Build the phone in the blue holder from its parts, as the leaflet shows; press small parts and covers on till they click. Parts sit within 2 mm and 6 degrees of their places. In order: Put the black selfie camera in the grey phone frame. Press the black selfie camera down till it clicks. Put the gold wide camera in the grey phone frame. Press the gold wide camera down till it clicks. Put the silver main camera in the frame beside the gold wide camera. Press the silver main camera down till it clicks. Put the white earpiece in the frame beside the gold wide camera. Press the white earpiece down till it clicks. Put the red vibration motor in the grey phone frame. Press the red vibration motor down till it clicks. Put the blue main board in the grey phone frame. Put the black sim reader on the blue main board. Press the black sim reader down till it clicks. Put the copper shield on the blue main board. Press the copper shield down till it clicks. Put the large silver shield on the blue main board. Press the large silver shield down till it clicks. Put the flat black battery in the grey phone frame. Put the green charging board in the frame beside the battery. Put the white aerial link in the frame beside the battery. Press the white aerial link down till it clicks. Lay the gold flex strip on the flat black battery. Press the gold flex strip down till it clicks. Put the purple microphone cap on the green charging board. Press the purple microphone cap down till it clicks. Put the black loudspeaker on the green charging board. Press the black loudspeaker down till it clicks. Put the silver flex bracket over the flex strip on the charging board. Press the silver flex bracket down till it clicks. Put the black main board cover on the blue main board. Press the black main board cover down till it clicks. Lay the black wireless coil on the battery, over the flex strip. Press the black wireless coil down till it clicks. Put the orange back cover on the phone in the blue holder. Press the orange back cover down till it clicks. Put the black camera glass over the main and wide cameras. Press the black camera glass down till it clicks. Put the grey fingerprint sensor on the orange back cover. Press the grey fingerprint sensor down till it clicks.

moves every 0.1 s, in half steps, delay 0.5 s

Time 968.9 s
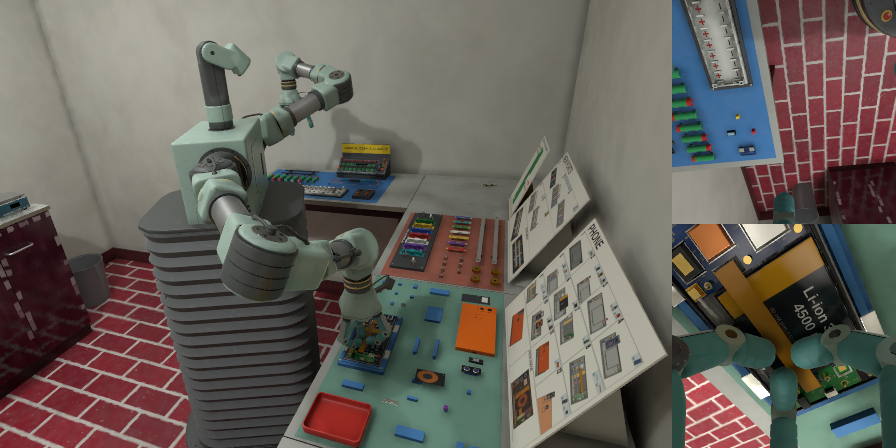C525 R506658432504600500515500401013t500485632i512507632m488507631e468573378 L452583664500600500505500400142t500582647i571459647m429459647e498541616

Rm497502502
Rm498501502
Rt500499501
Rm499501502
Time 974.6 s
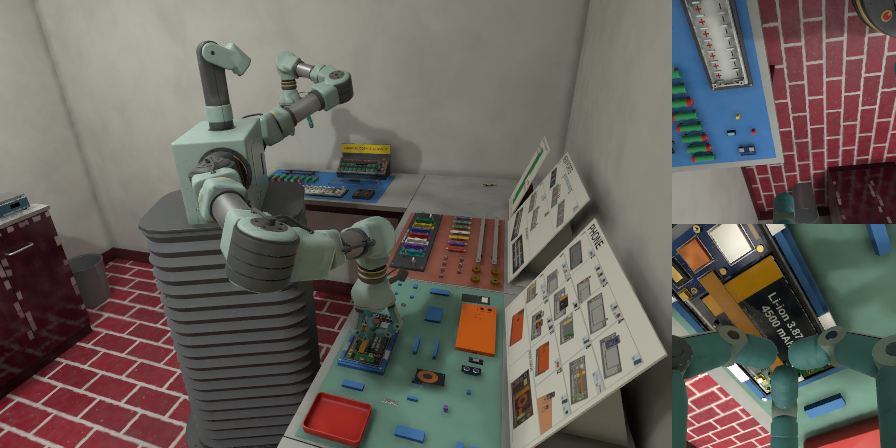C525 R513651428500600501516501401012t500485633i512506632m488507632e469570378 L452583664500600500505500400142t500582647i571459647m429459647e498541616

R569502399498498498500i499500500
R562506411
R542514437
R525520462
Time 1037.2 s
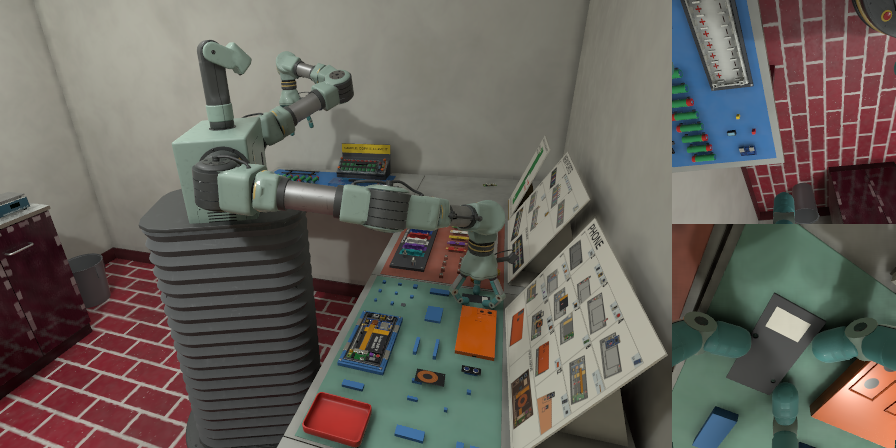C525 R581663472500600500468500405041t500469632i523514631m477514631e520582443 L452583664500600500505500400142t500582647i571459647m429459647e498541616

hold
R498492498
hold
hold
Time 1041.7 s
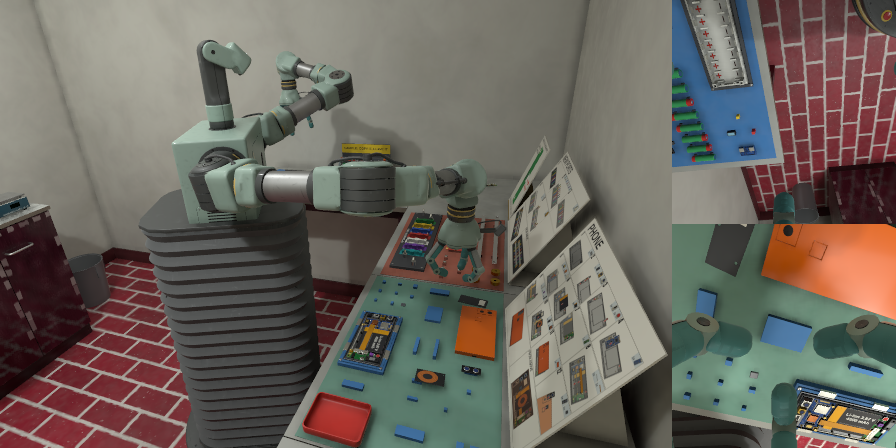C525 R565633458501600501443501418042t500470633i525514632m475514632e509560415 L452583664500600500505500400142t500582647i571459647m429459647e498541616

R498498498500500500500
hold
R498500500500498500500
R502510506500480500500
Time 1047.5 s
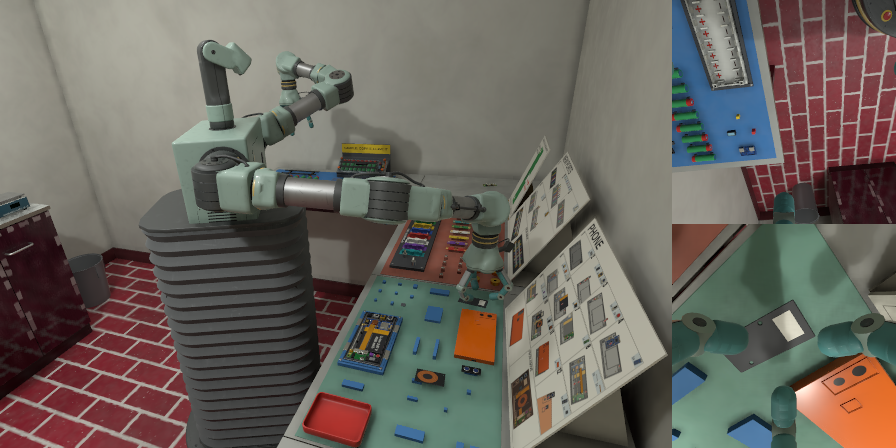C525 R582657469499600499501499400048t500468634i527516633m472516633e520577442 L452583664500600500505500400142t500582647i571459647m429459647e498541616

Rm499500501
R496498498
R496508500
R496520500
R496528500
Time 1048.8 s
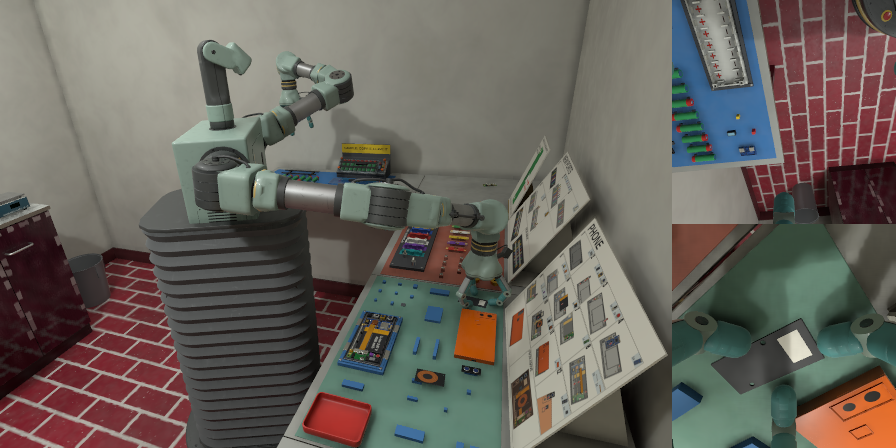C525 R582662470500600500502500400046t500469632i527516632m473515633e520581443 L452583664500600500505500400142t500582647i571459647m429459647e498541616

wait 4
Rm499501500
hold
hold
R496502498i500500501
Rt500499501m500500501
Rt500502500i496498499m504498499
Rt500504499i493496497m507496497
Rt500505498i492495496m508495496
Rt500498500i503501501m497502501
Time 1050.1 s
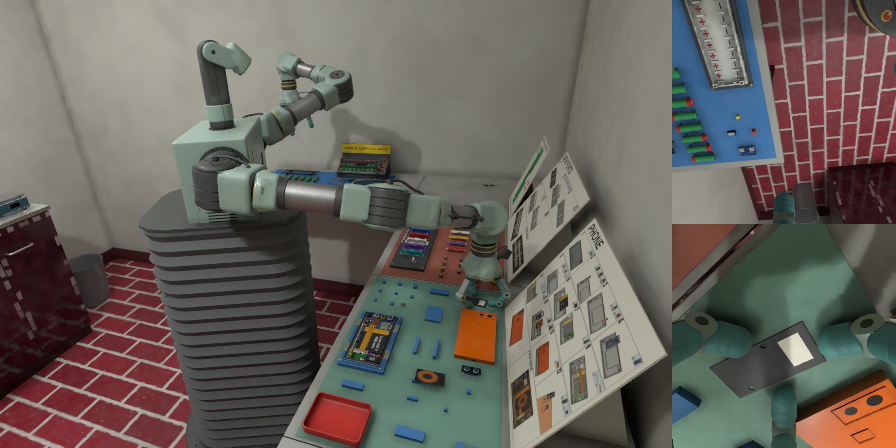C525 R582663470500600500502500400046t500469632i527516632m473516632e520582444 L452583664500600500505500400142t500582647i571459647m429459647e498541616

Rt500497501i505503502
Ri506503503m494503503
Rt500497502m497502502
Ri503502502m497501502
Ri503502502
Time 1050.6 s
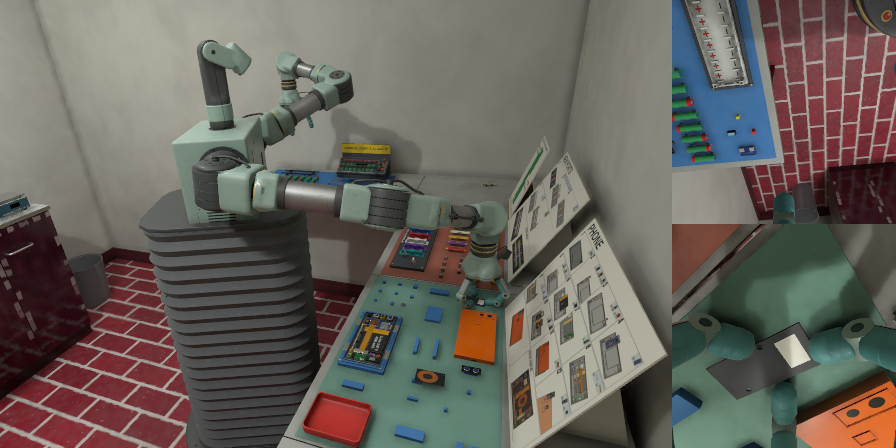C525 R582663470500600500502500400037t500471631i522513630m477513630e520582444 L452583664500600500505500400142t500582647i571459647m429459647e498541616

Rt500502501i498499501m502499501
Rt500504501i496498501m503498501
Rm504498500
Rt500501500i499500500m501500500
Rt500503498i497498498m503498498
R496502498t500505498i495497497m505497497
hold
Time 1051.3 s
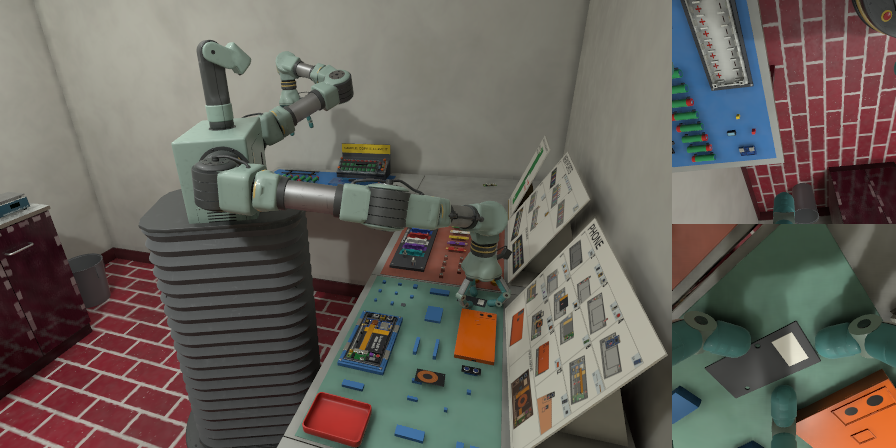C525 R582663470500600500502500400044t500469632i526515632m474515632e520582444 L452583664500600500505500400142t500582647i571459647m429459647e498541616

R496498498i497498499m504497498
R496496498
hold
R496494496t500503499m503497499
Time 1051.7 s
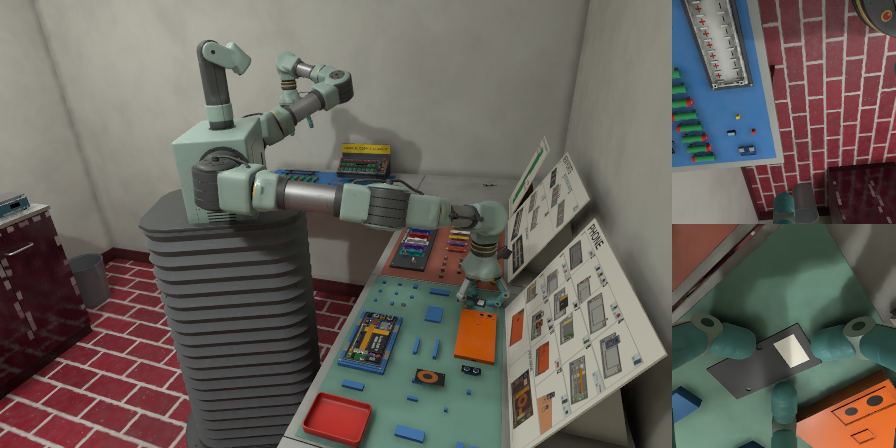C525 R582663470500600500502500400038t500472632i523514632m477514632e520582444 L452583664500600500505500400142t500582647i571459647m429459647e498541616

Ri498499499
R496492498
R496490498
R498486498
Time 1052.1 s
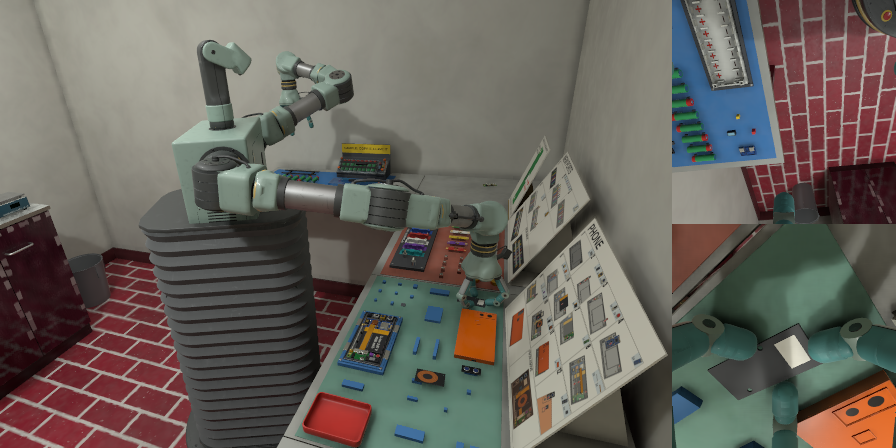C525 R582663470500600500502500400037t500473632i521513632m477514632e520582444 L452583664500600500505500400142t500582647i571459647m429459647e498541616

hold
hold
hold
hold
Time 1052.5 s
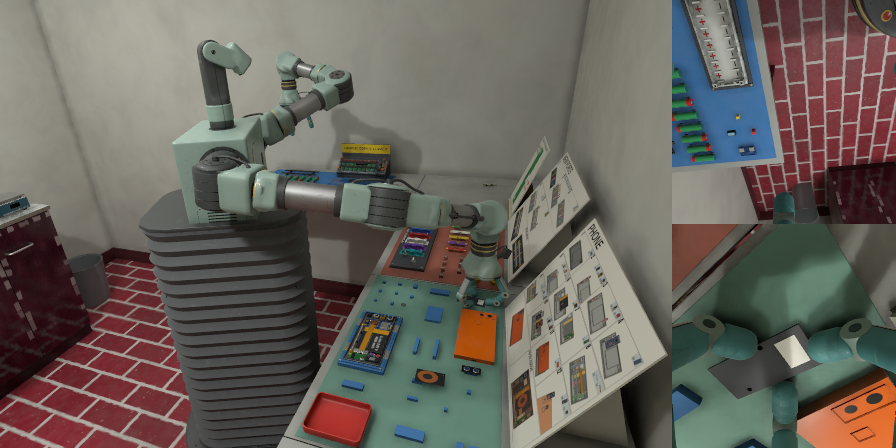C525 R582662470500600500502500400037t500473633i521513632m477514632e520581443 L452583664500600500505500400142t500582647i571459647m429459647e498541616

R494480498
R490464497
R467448486500498500500
R436448474500496500500
R403462463500494502500
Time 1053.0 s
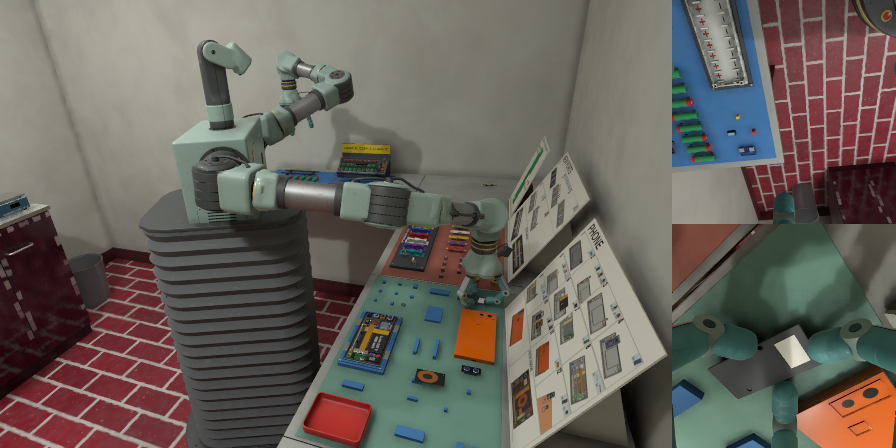C525 R582661470500600500502500400037t500473633i521513632m477514632e520580443 L452583664500600500505500400142t500582647i571459647m429459647e498541616

R380478454502494502500i498499499m503496498
R368492451502492502500i497499499m504496498
R366498449502492502500t500504498i497498498
R366500451500490502500
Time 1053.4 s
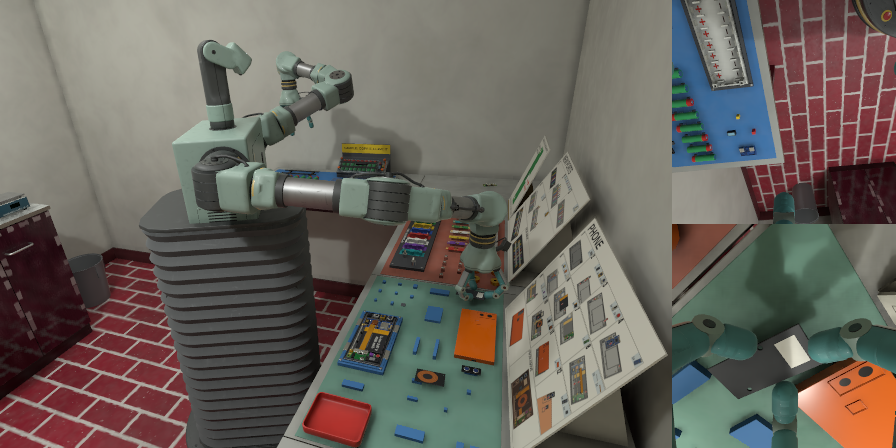C525 R580656469500600500503500400037t500473633i521513632m477514632e520577440 L452583664500600500505500400142t500582647i571459647m429459647e498541616

R366500451500492502500
R366498451500492502500
R366498451500492502500
R374498453t500503498i498499499
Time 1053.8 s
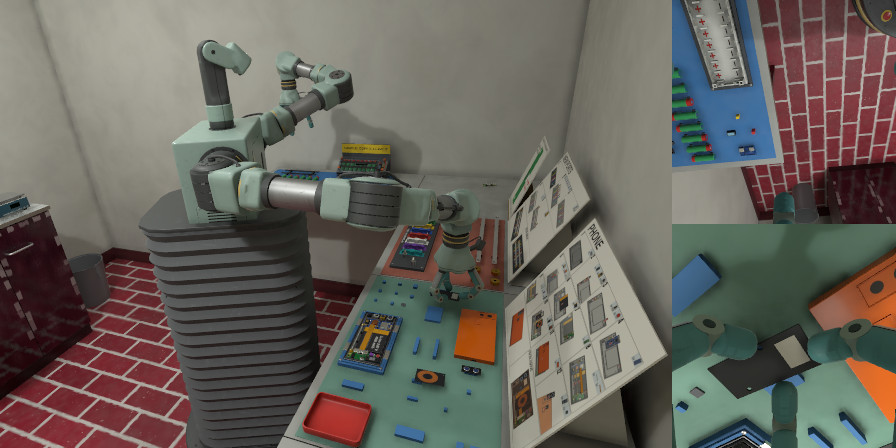C525 R560652462500600500507500400036t500473633i521513632m477514632e512569420 L452583664500600500505500400142t500582647i571459647m429459647e498541616

R389504458500494504500t500503499i500499500m503496498
R420510470
R451518483t500502499
R477516494i500500501
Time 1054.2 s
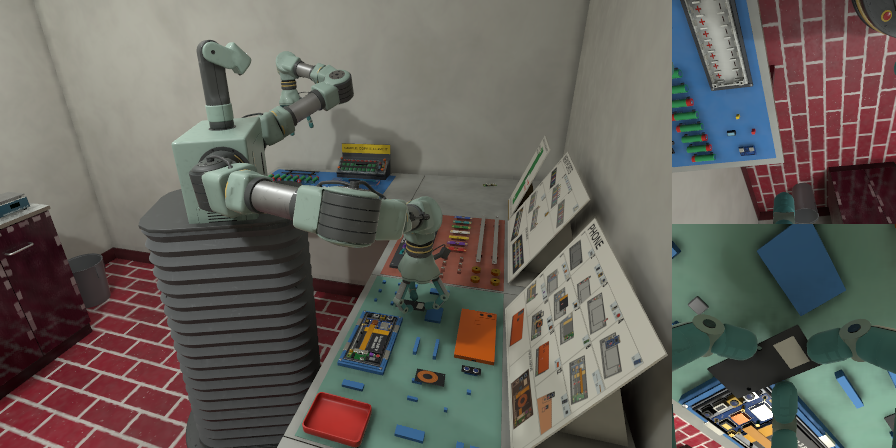C525 R538652454500600500512500401035t500473632i520512631m477514632e501568402 L452583664500600500505500400142t500582647i571459647m429459647e498541616

R492510499
hold
hold
hold
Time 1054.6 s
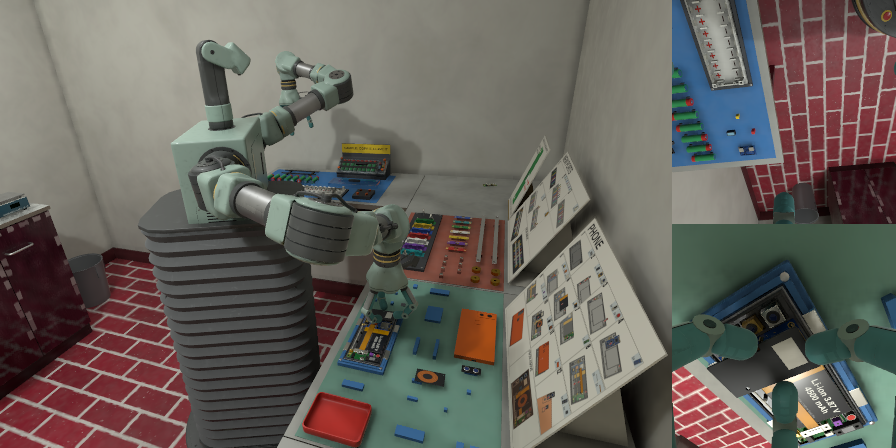C525 R520653448499600501515501401035t500473633i520511631m477514632e489568391 L452583664500600500505500400142t500582647i571459647m429459647e498541616

R502502498502500502500t500503499i499500499
R504506496502500504500t500505499i498499499m504495498
R506508496502500506500
R504506496502500506500t500505498m505495497
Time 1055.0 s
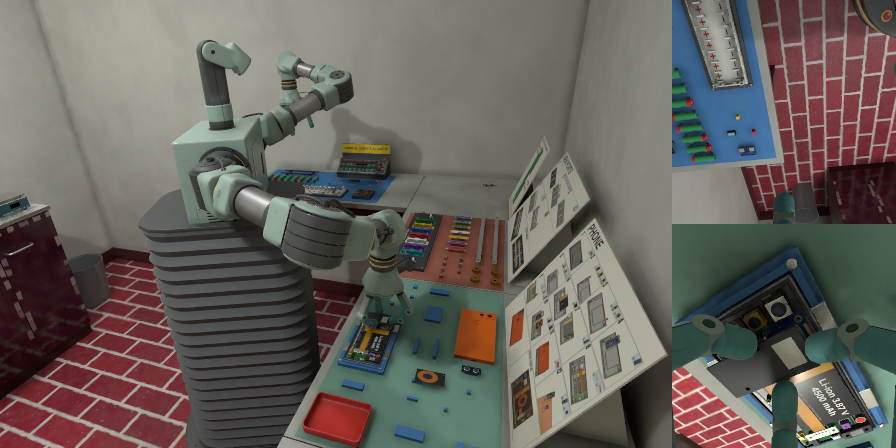C525 R518656447498600501515501401036t500473633i520512632m477514632e488569390 L452583664500600500505500400142t500582647i571459647m429459647e499541616

hold
Rt500503498i500499500m503496498
hold
hold
R496498500502500500500i499500500
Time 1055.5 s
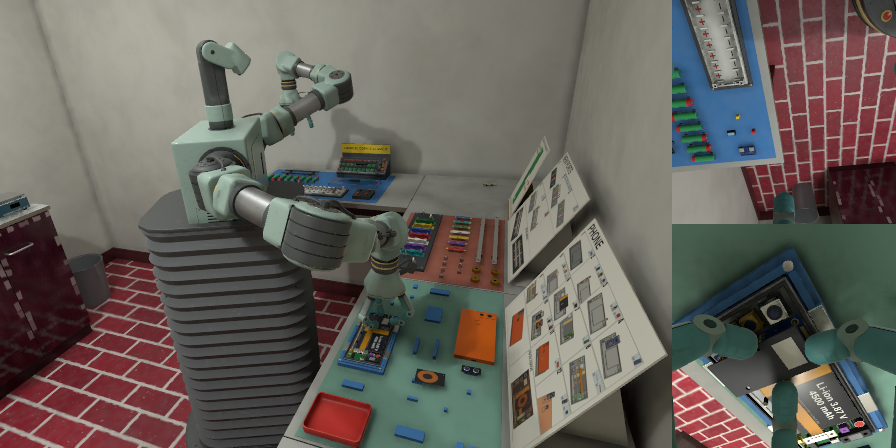C525 R519657447496600502515502401035t500473633i520512631m477514633e488570390 L452583664500600500505500400142t500582647i571459647m429459647e498541616

R498498502506500502500
hold
R498498500
hold
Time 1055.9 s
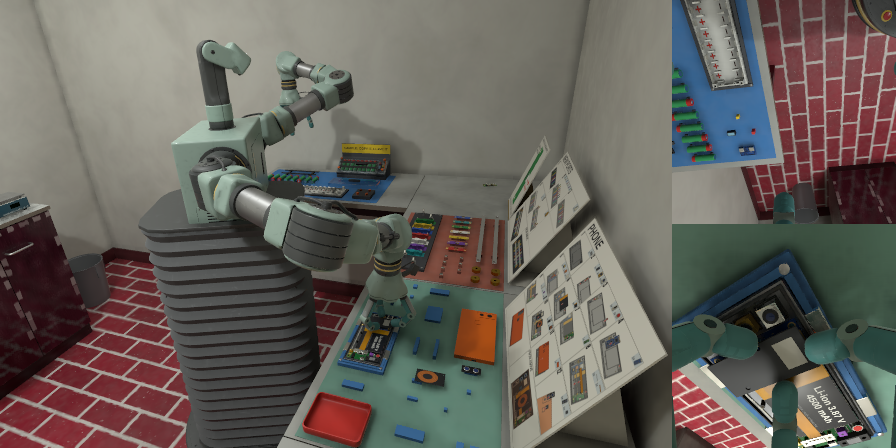C525 R519657447495600502515503401035t500473633i520511631m477514633e489570390 L452583664500600500505500400142t500582647i571459647m429459647e498541616

hold
hold
R498498500498498500500
R498500500496498498500
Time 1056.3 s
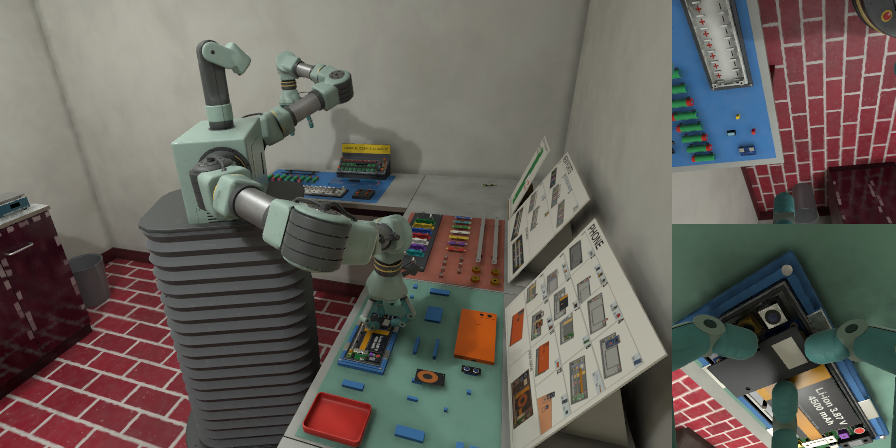C525 R519657447494600505515505401035t500473633i520512632m477514633e488570390 L452583664500600500505500400142t500582647i571459647m429459647e498541616

hold
R498502500i501500500
hold
Rt500502499i500499500m502498499
Rt500501500i499500500m501499500
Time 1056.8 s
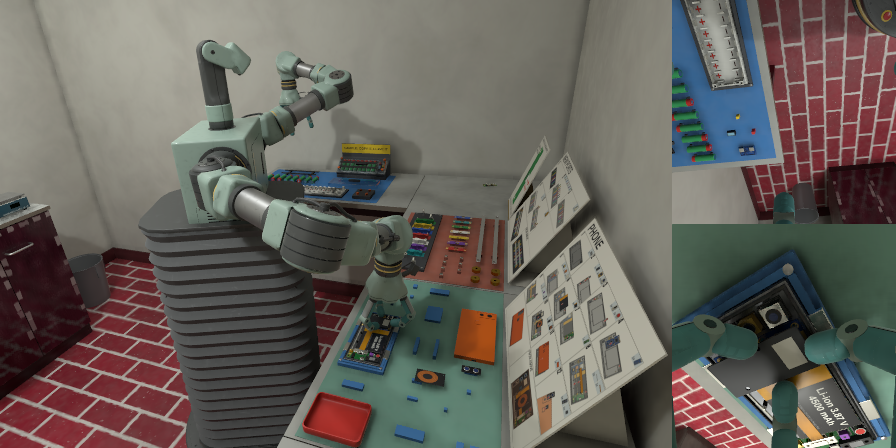C525 R519657447494600505515505401035t500473633i520512632m477514633e488571390 L452583664500600500505500400142t500582647i571459647m429459647e498541616

Rt500499500i500501500m499500500
Rt500497500i502502500m498501500
Rt500496500i503502500m496502500
Rt500496500i506503500
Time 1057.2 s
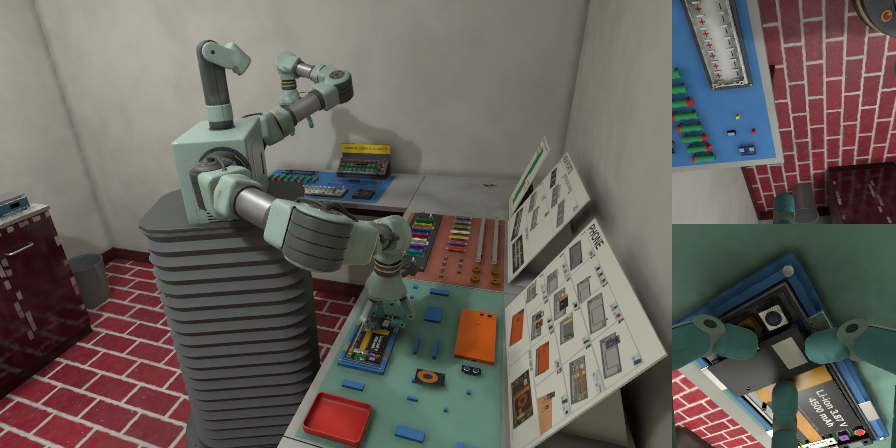C525 R519658447495600503516504401035t500473633i520512632m477514633e489571390 L452583664500600500505500400142t500582647i571459647m429459647e498541616

R498498498i505503501m498501500
hold
hold
Rt500500499
hold
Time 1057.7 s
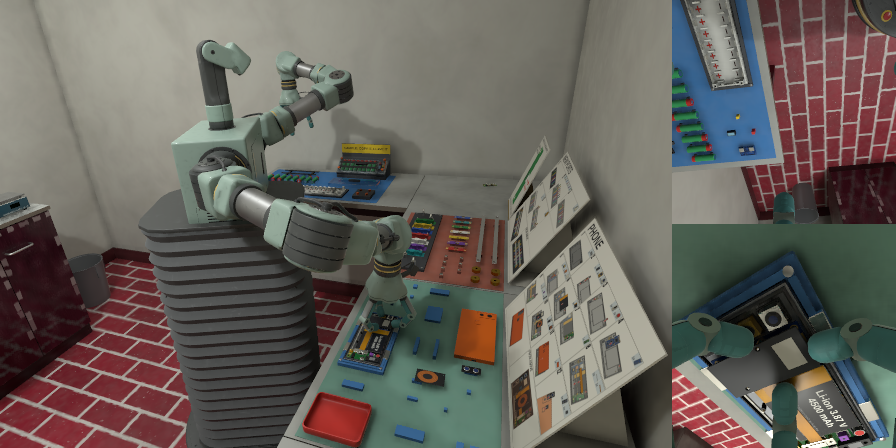C525 R519658447495600503516504401041t500470633i522513632m475515633e489571390 L452583664500600500505500400142t500582647i571459647m429459647e498541616

hold
R498492500
R498486500
R498486500
Rt500503500i497498500m504497500
R496492500t500511500i490494500m510493500
R494492500498500498500i490494500m511493500
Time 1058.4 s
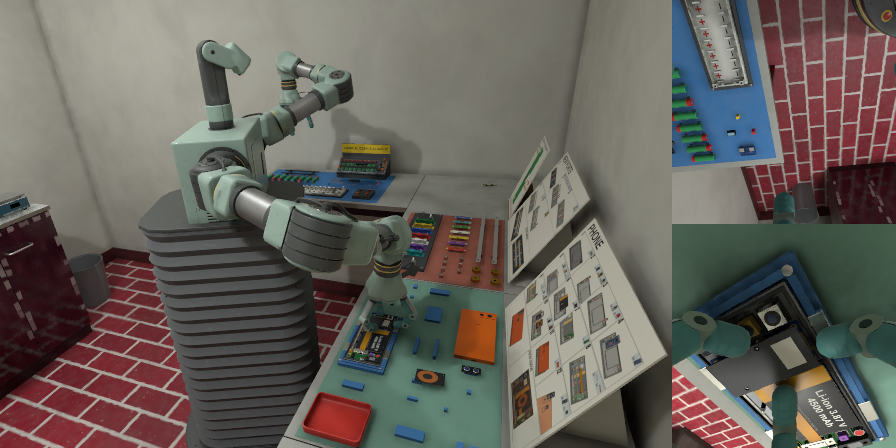C525 R519658447495600503516504401046t500469632i526516633m474516633e488571390 L452583664500600500505500400142t500582647i571459647m429459647e498541616

R492494503t500512500i490494500m511494499
R490500503498500496500t500509500i496497499m505497499
R490502503i496497500m504498500
R490502503t500501500i497498500m502499500
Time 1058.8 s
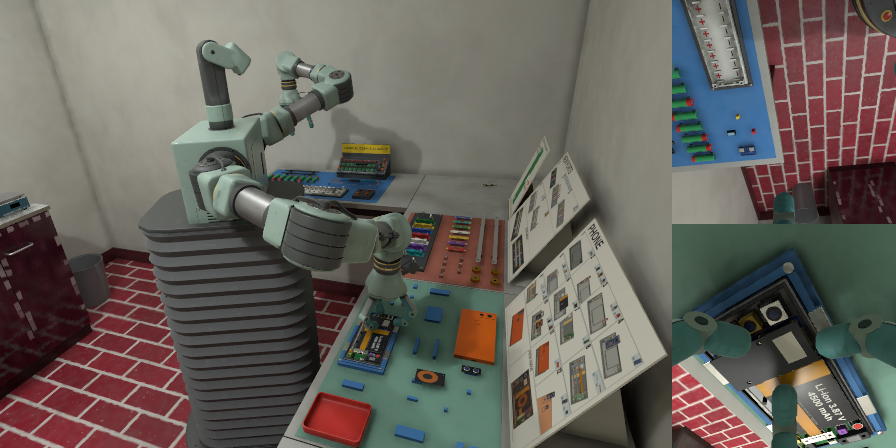C525 R519656447495600503516504401043t500470632i525515633m475515633e488570390 L452583664500600500505500400142t500582647i571459647m429459647e498541616

R492500501498500496500t500498500i499499500
R492498501t500501499i496498498m505497498
R490498501t500501500i499499499m501499499
R492496503500500498500t500503499i496498498m503498498
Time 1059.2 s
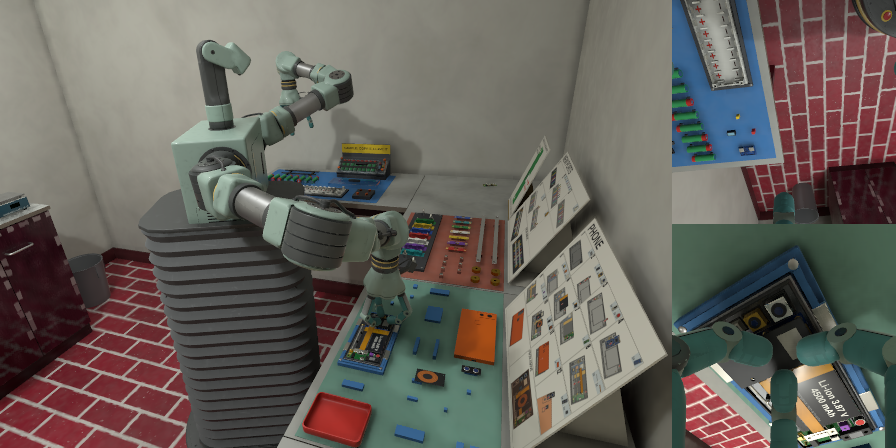C525 R518656447496600502516503401017t500484632i515509632m486508632e488570390 L452583664500600500505500400142t500582647i571459647m429459647e498541616

R492498503500500496500t500501501i501501501m498501501
R492498503i501501501
R490498503498500496500
R490498503
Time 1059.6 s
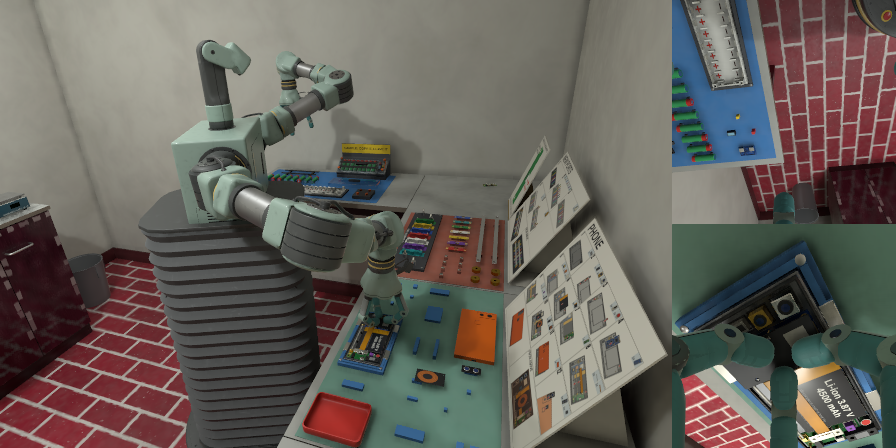C525 R517656448498600501516501401012t500485632i512507632m489506632e488570390 L452583664500600500505500400142t500582647i571459647m429459647e498541616

R492502503
R496508500
R498512500
R498514498
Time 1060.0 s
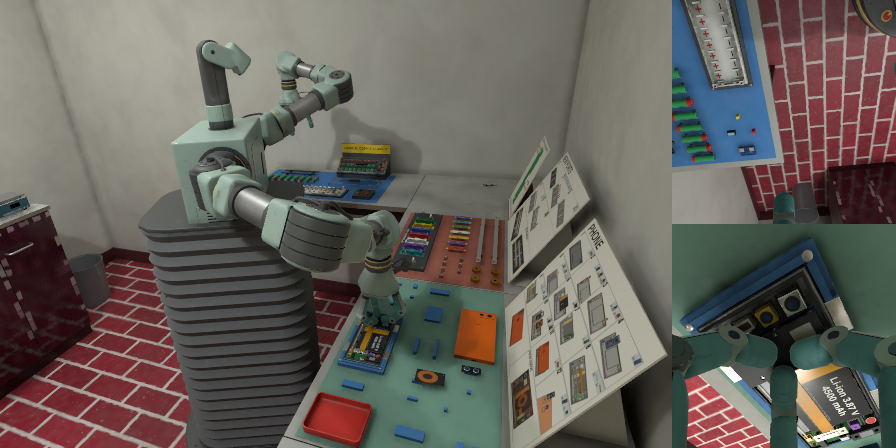C525 R516656448499600501516501401011t500486633i512507632m488506632e488570390 L452583664500600500505500400142t500582647i571459647m429459647e498541616

R498514498
R498518498
R498520498t500499501
hold
